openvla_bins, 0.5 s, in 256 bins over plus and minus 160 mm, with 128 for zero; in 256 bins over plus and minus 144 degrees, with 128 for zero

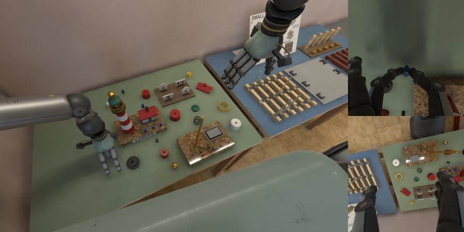R 243 -132 516, 0 54 84, -96 24 -16, 126, tips 0 -75 145, 23 74 147, 0 74 147, -23 74 147. L -279 158 718, 1 59 81, -29 -77 57, 9, tips 0 14 144, 23 -95 136, 0 -12 146, -23 -95 136. Base. Head -17 57. Camera 1527, 0 -54 -84

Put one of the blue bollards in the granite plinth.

128 128 128 128 128 128 255 128 128 128 128 128 128 128 128 128 128 128 128 201 144 83 128 129 130 0 128 128 128 128 136 132 128 128 128 128 136 132 128 128 128 128 128
